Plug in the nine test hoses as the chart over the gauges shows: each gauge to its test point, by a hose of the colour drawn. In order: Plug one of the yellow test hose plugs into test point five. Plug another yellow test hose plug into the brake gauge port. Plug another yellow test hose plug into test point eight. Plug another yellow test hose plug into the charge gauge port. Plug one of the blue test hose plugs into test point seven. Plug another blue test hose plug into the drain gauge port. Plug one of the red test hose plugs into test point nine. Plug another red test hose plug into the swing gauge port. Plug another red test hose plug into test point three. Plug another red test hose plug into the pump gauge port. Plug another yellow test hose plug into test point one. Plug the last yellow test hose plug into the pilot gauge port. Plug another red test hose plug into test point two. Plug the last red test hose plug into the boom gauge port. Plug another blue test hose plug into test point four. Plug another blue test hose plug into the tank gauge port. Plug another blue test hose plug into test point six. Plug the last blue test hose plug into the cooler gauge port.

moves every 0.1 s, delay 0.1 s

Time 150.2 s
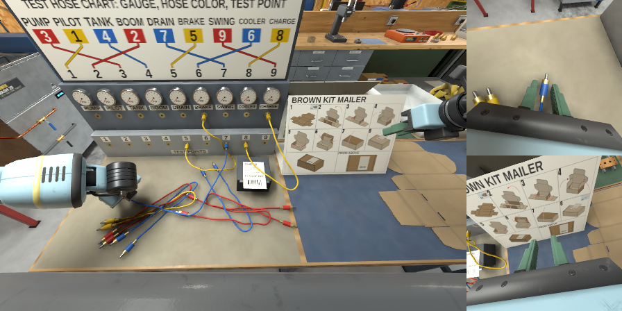C547 R608568340500582557600500499027e641537241 L396629329448582523542500591026e370547277 E500547

hold
L500501499500500500473
hold
hold
hold
hold
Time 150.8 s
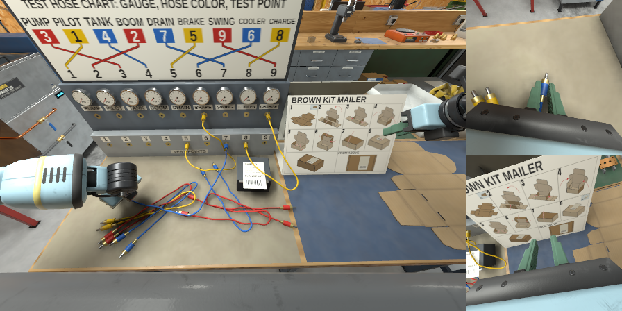C547 R608568340500582557600500499027e641537241 L396629329448582524542500591014e370547277 E500547

hold
hold
hold
hold
L500499500
L500491501
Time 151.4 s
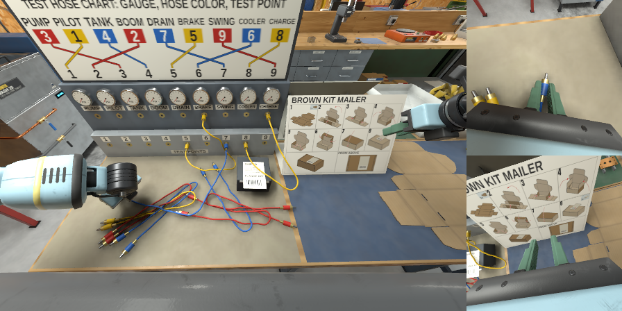C547 R608568340500582557600500499027e641537241 L396629329448582524542500591014e369547277 E500547

L501479504
L505466510500502500500
L510457517500506500500
L516453524500510501500
L521454530500514501500
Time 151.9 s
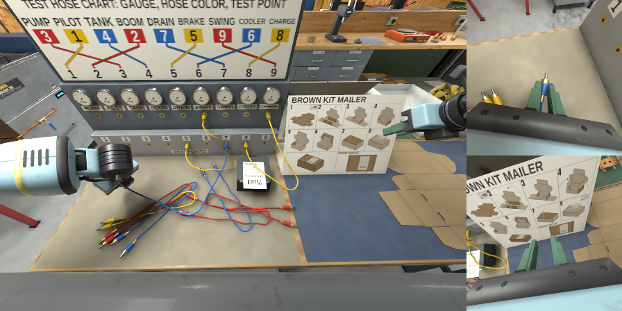C547 R608568340500582557600500499027e641537241 L400613334450582527548500588013e369542277 E500547

L527456534500517500500e512478513
L530459535500518500500e514478514
L534463536500520500500
L537466535500522500500
L541470534500523500500
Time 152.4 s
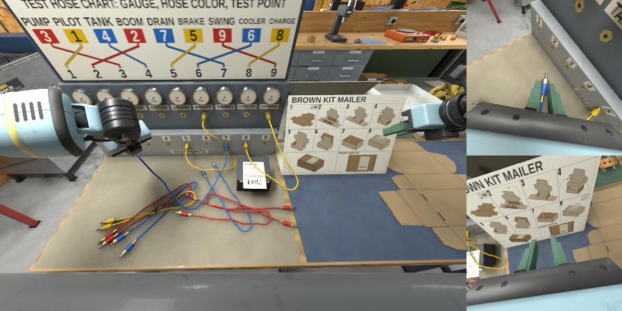C547 R608568340500582557600500499027e641537241 L416591352462582542575500567013e376531284 E500547

L544473533500525500500
L548478531500528500500
L550484528501530499500
L548496524501530499500
L541507522500527500500e516504511
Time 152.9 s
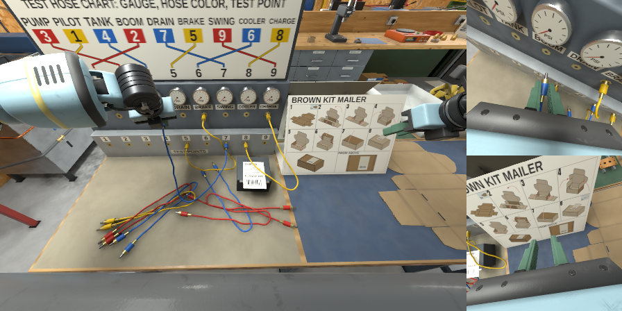C547 R608568340500582557600500499027e641537241 L442579369488582556598500521013e386526292 E500547

L526514518500517500500e514505510
L511514515
L503511508
hold
hold
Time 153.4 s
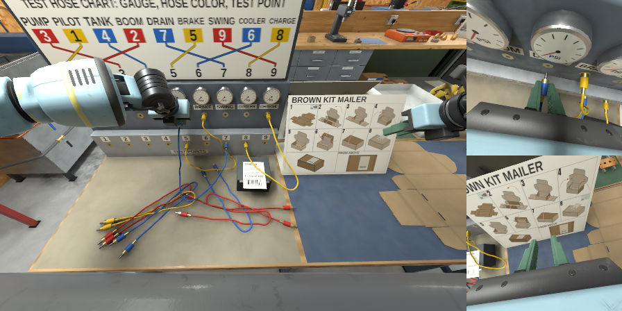C547 R608568340500582557600500499027e641537241 L452584376499582557600500501013e393528296 E500547

hold
hold
hold
hold
hold
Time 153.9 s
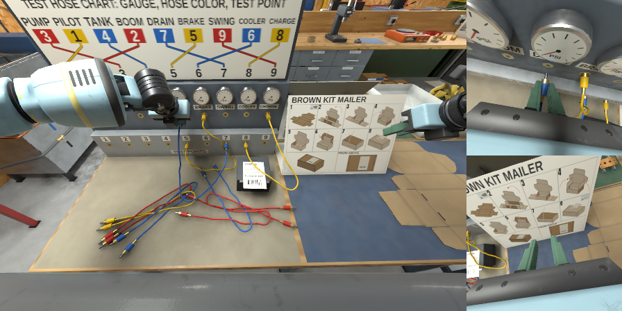C547 R608568340500582557600500499027e641537241 L452584376499582557600500501013e393528296 E500547

L499501500
hold
L500500500
hold
hold
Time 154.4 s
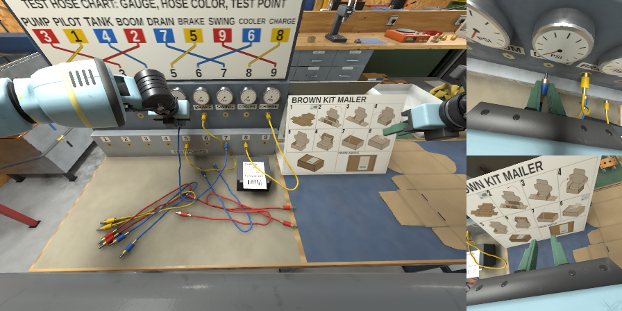C547 R608568340500582557600500499027e641537241 L451584376499582557600500501013e393528296 E500547

hold
L500500500500501500500
L500500501
L500499506
L500498511
L500499513
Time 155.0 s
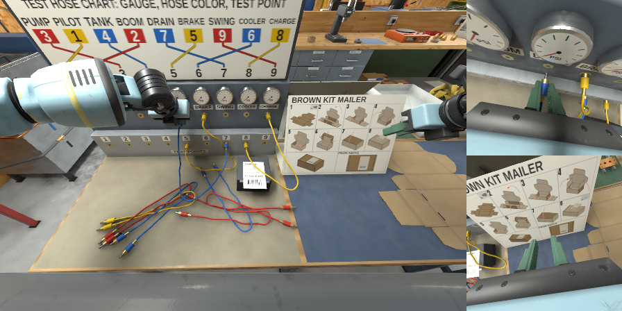C547 R608568340500582557600500499027e641537241 L451584377500582557600500500013e393528297 E500547

L500500512
L499500511
L499500514500501500500
L499500516
L499499515
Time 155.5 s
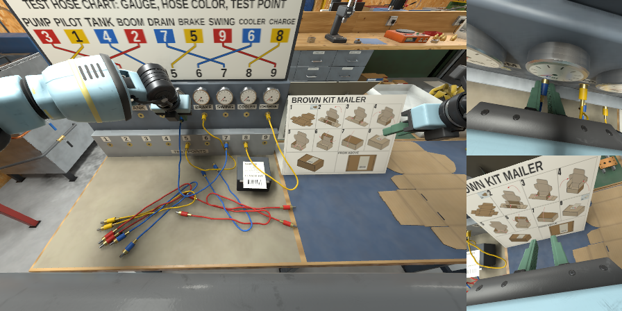C547 R608568341500582558600500499027e641537242 L451583383500583556600500500013e397529299 E500547

L500499513
L500500510
L500500506
L500500503
L500501501
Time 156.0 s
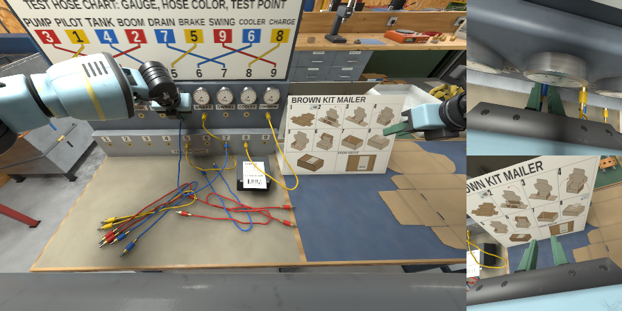C547 R608568341500582558600500499027e642537242 L451583385500583556600500500013e398529300 E500547

L500501501
hold
hold
L500501499
L500501497
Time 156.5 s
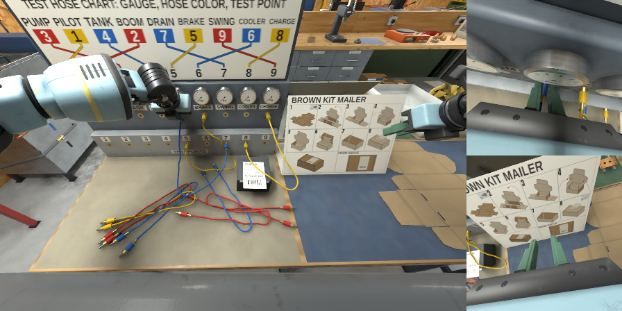C547 R608568340500582557600500499027e641537241 L451583384500582557600500500013e397529299 E500547

L500500498
L500500500499500500513
hold
hold
hold
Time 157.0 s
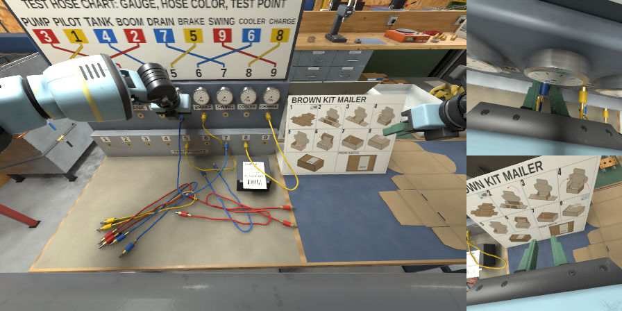C547 R608568340500582557600500499027e641537241 L451583384500582557600500500026e397529299 E500547

hold
hold
L500492495
L499485488
L496477478
L492473470
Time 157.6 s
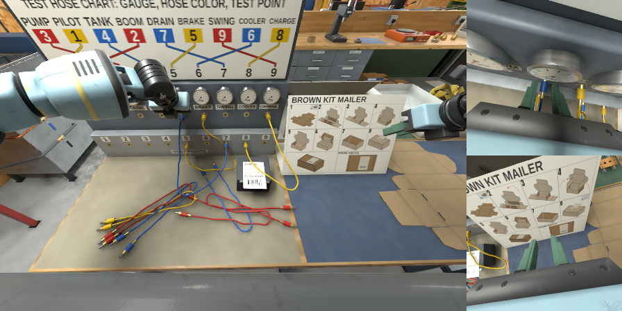C547 R608568340500582557600500499027e641537241 L451580381500582557600500500026e395527297 E500547

L484472463
L477476458
L469482456
L464488458e462496462
L459493462
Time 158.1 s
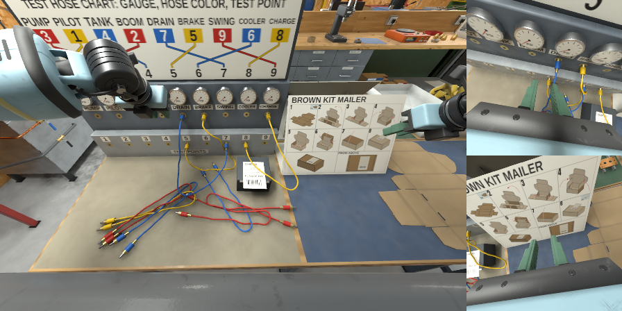C547 R608568340500582557600500499027e641537241 L441567361500582558600500500026e378522284 E500547

L455497466
L451502470
L448502475
L446504481500501500500
L447505488
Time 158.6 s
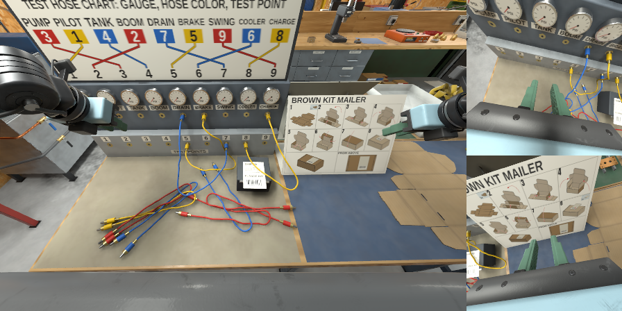C547 R608569341500582557600500499027e641537241 L415566344500582557600500500026e359527260 E500547

L450505496499500500500
L456505501
L467504505
L479503506
L490501504
